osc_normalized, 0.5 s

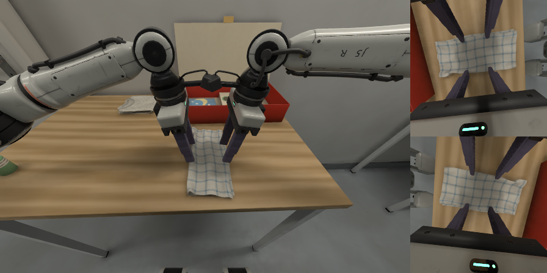R 427 -62 861, 0 18 -98, 100 3 0, 58. L 427 45 862, 1 -16 -99, -100 -3 0, 58. Base. Head 0 43. Camera 153 0 1168, 73 0 -68, 0 -100 0

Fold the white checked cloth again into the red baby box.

[0.011, 0.064, -0.074, 0.042, 0.014, 0.002, 0.10, 0.012, -0.062, -0.071, -0.060, 0.014, 0.000, 0.09, 0.000, 0.000, 0.000, 0.000, 0.000]
